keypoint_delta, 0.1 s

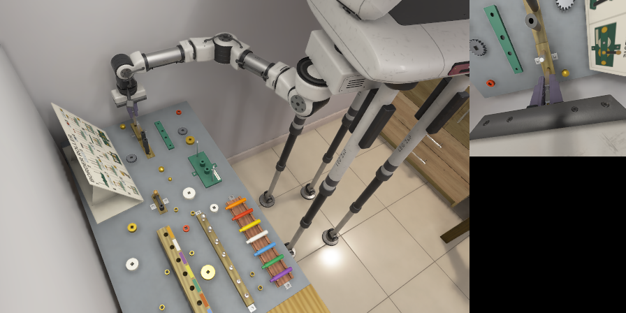R -301 959 877, 0 100 0, -87 0 -49, 8. Base. Camera 1056, 8 81 59, 100 -10 0

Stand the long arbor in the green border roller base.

R525464485493500496507500504 B500500500
